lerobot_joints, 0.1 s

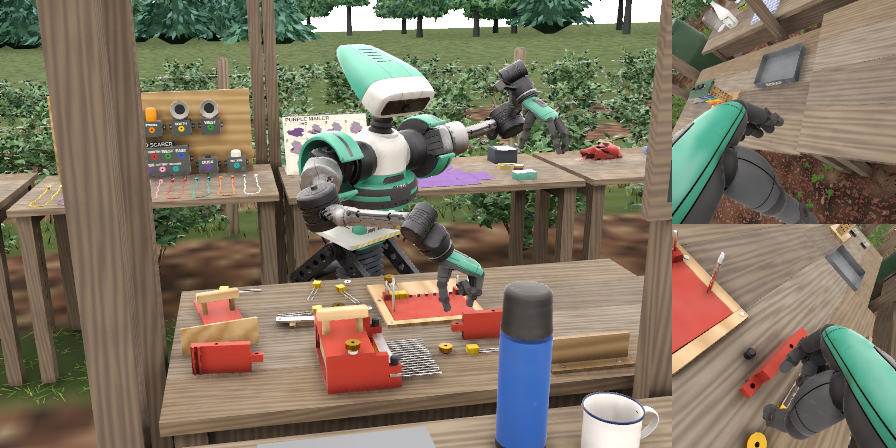R joints 88 51 -65 51 109 -85 -70, 609 -374 929, -1 1 -100, 38 92 1, 24, tips 15 20 124, 15 74 126, 6 43 74, -10 40 66, -22 39 59. L joints 121 68 -70 121 88 -98 51, 441 231 1153, 0 0 -100, -100 0 0, 96, tips 15 12 123, 21 -106 124, 4 -106 125, -13 -107 122, -28 -104 102. Torso joints 206. Base. Camera 1408 -1510 1505, -69 67 -28, 71 71 -3
{"right_j1.pos": 87.7, "right_j2.pos": 51.3, "right_j3.pos": -64.6, "right_j4.pos": 50.9, "right_j5.pos": 109.4, "right_j6.pos": -85.0, "right_j7.pos": -69.8, "right_grip.pos": 25, "right_thumb_x.pos": 15.1, "right_thumb_y.pos": 19.7, "right_thumb_z.pos": 124.1, "right_index_x.pos": 15.5, "right_index_y.pos": 74.0, "right_index_z.pos": 125.5, "right_middle_x.pos": 5.8, "right_middle_y.pos": 43.2, "right_middle_z.pos": 73.6, "right_ring_x.pos": -9.8, "right_ring_y.pos": 40.3, "right_ring_z.pos": 65.6, "right_little_x.pos": -21.6, "right_little_y.pos": 38.9, "right_little_z.pos": 59.0, "left_j1.pos": 121.0, "left_j2.pos": 68.2, "left_j3.pos": -69.8, "left_j4.pos": 120.7, "left_j5.pos": 87.7, "left_j6.pos": -97.6, "left_j7.pos": 51.4, "left_grip.pos": 100, "left_thumb_x.pos": 15.1, "left_thumb_y.pos": 12.0, "left_thumb_z.pos": 123.1, "left_index_x.pos": 21.1, "left_index_y.pos": -105.7, "left_index_z.pos": 124.2, "left_middle_x.pos": 4.0, "left_middle_y.pos": -106.2, "left_middle_z.pos": 125.3, "left_ring_x.pos": -12.5, "left_ring_y.pos": -106.9, "left_ring_z.pos": 121.5, "left_little_x.pos": -28.1, "left_little_y.pos": -104.4, "left_little_z.pos": 102.2, "t1.pos": 205.5, "forward.pos": 0.0, "left.pos": 0.0, "turn_left.pos": 0.0}

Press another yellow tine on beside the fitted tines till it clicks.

{"right_j1.pos": 87.6, "right_j2.pos": 44.3, "right_j3.pos": -64.9, "right_j4.pos": 37.7, "right_j5.pos": 104.9, "right_j6.pos": -76.0, "right_j7.pos": -65.4, "right_grip.pos": 25, "right_thumb_x.pos": 15.3, "right_thumb_y.pos": 19.8, "right_thumb_z.pos": 124.1, "right_index_x.pos": 15.4, "right_index_y.pos": 73.2, "right_index_z.pos": 125.5, "right_middle_x.pos": 5.8, "right_middle_y.pos": 44.0, "right_middle_z.pos": 74.4, "right_ring_x.pos": -9.8, "right_ring_y.pos": 40.1, "right_ring_z.pos": 65.2, "right_little_x.pos": -21.5, "right_little_y.pos": 39.0, "right_little_z.pos": 59.4, "left_j1.pos": 121.0, "left_j2.pos": 68.1, "left_j3.pos": -69.8, "left_j4.pos": 120.6, "left_j5.pos": 87.7, "left_j6.pos": -97.6, "left_j7.pos": 51.4, "left_grip.pos": 100, "left_thumb_x.pos": 15.1, "left_thumb_y.pos": 12.0, "left_thumb_z.pos": 123.1, "left_index_x.pos": 21.1, "left_index_y.pos": -105.7, "left_index_z.pos": 124.2, "left_middle_x.pos": 4.0, "left_middle_y.pos": -106.2, "left_middle_z.pos": 125.3, "left_ring_x.pos": -12.5, "left_ring_y.pos": -106.9, "left_ring_z.pos": 121.5, "left_little_x.pos": -28.1, "left_little_y.pos": -104.4, "left_little_z.pos": 102.2, "t1.pos": 205.5, "forward.pos": 0.1, "left.pos": 0.1, "turn_left.pos": 0.0}
